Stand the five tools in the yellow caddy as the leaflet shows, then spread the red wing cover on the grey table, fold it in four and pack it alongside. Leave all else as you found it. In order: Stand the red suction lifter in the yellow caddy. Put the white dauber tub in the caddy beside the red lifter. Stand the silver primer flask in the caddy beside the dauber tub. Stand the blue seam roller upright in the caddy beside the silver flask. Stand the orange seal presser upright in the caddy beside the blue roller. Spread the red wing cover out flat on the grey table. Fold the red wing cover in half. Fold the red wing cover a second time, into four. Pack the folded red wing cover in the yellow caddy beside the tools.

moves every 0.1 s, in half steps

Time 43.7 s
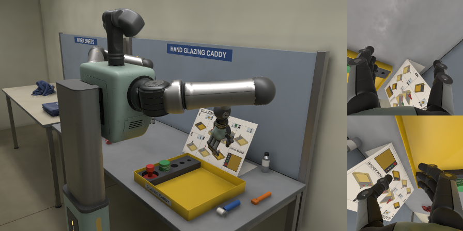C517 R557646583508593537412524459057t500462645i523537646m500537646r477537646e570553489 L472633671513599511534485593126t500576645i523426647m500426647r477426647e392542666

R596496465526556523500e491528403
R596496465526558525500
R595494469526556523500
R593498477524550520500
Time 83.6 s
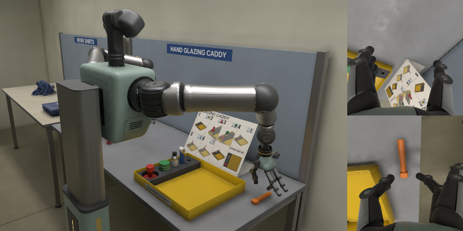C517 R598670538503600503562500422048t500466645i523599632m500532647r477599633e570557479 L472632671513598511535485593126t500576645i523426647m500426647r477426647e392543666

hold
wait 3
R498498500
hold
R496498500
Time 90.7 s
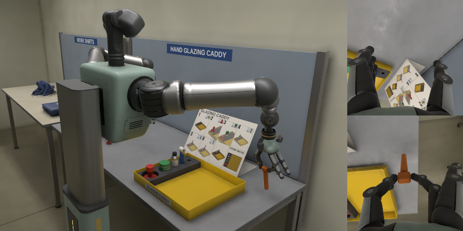C517 R602652544504600501562499422027t500475645i523596635m500519646r477593637e570552481 L472633671513598511535485593126t500576645i523426647m500426647r477426647e392542666

hold
R494488503t500508498i500503498m500488496
R487480511500502500500t500518494i500501499m500475489r500503497
R469474525500506502500t500526489i500498501m500463479r500501499 L496498498
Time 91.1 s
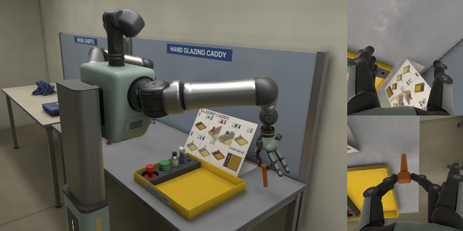C517 R601650545504600502561499421025t500476645i523597634m500518646r477593637e570551481 L472632671513598511535485593126t500576645i523426647m500426647r477426647e392542666

R450474541499510506500t500527488i500495503m500463478r500499501e501482530
R436478560501512506500i500493505m500463479r500498501
R427484567499514506500t500526489i500493504r500499501
R423490569499516508500i500493504r500499501
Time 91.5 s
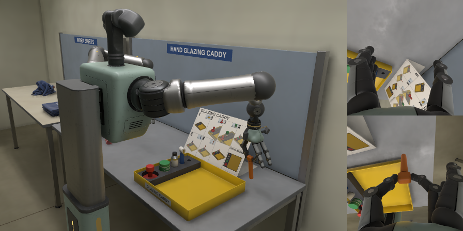C517 R586646559499600501553501415023t500477644i523589639m500518646r477590639e570548489 L471632671513598511535485593126t500576645i523426647m500426647r477426647e392542666

R425494571499516508500i500493504r500497502e498492566
R423496569499516508500i500493504r500498501e493482574
R423496569499516508500i500493504
R423496569497516508500
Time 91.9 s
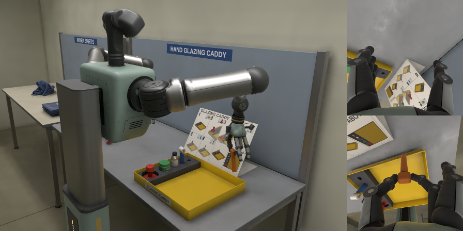C517 R571645573494600500543503410023t500477644i523582643m500518646r477585642e569546503 L472632671513598511535485593126t500576645i523426647m500426647r477426647e392542666

R423500569497516508500
R425498569499516506500i500497501
R423498569499516506500
R423498569499516508500e472494578
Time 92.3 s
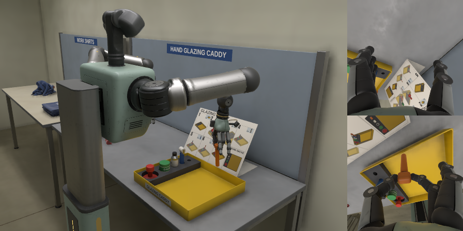C517 R551645591488599499530503405023t500477644i523578645m500518646r477584643e565549519 L471633671513598511535485593126t500576645i523426647m500426647r477426647e392542666

R425498567499516508500e469490575
R425498567499514506500
R423500567499514508500
R425500567499516508500 L500498496
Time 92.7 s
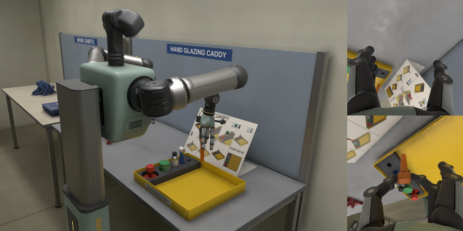C517 R535645606483599499518502402023t500477644i523577645m500518646r477584643e558549535 L471633672513598511535485593126t500576645i523426647m500426647r477426647e392542666

R425502567497516506500
R427504563497514506500
R434504560499514506500
R452504543499510506500
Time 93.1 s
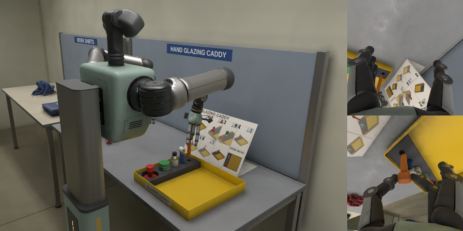C517 R521646619479598499508501400023t500477644i523577645m500518646r477584643e549553549 L471633672513598511535485593126t500576645i523426647m500426647r477426647e392542666

R469502525500506504500
R485500509
hold
hold
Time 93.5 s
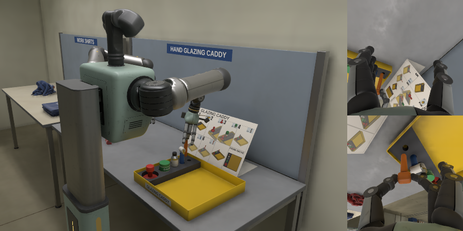C517 R517647623477597499506500400023t500477644i523577645m500518646r477584643e546555553 L471633671513598511535485593126t500576645i523426647m500426647r477426647e392542666

hold
hold
hold
R500496496
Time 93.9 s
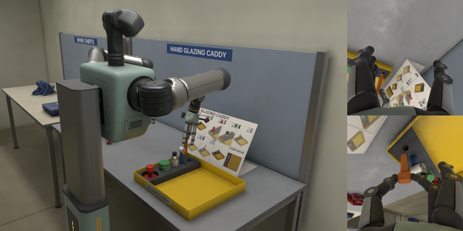C517 R517647623477597499506501400023t500477644i523577645m500518646r477584643e546555553 L471633671513598511535485593126t500576645i523426647m500426647r477426647e392542666

hold
hold
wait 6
R505500494
R509504495498500500500
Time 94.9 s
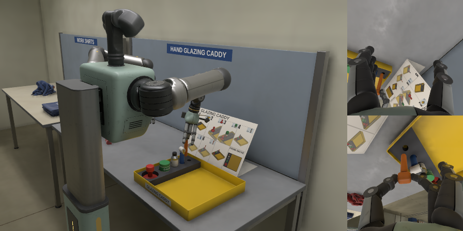C517 R517647623477597499506501400023t500477644i523577645m500518646r477584643e546554552 L471633671513598511535485593126t500576645i523426647m500426647r477426647e392542666

R515508493496500500500
R519510494
R519512494498502500500
R515512493498502500500
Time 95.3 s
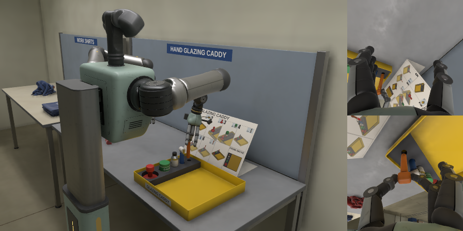C517 R521649622477597497505498400023t500477644i523577645m500518646r477584643e545556553 L471633672513598511535485593126t500576645i523426647m500426647r477426647e392542666

R509510495
R502506496
R500502496
hold
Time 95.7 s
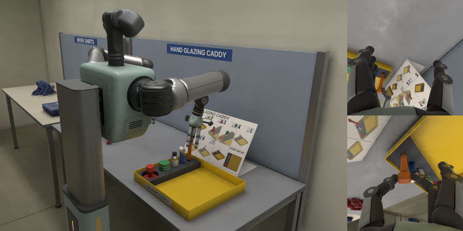C517 R522651622478597496505498400023t500477644i523577645m500518646r477584643e545557553 L471633671513598511535485593126t500576645i523426647m500426647r477426647e392542666

hold
R500500496
R500504496
R500508498
R498512498t500525490m500462478
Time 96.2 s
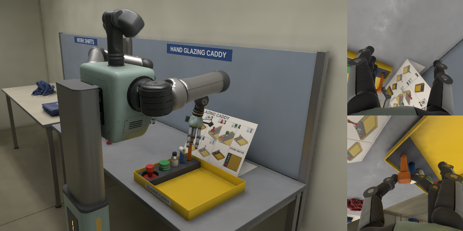C517 R522653622478597497505498400023t500477644i523577645m500518646r477584643e545557553 L471633671513598511535485593126t500576645i523426647m500426647r477426647e392542666

R498510496
R498506496
hold
hold
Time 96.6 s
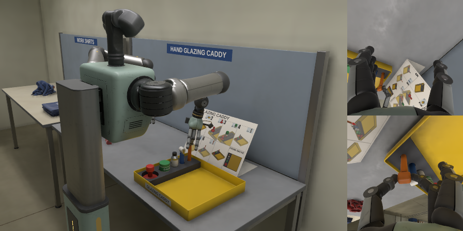C517 R522654622478597497505498400023t500477644i523577645m500518646r477584643e545558554 L471633671513598511535485593126t500576645i523426647m500426647r477426647e392542666

hold
R500502496
R500506496
R500512496
R498516496
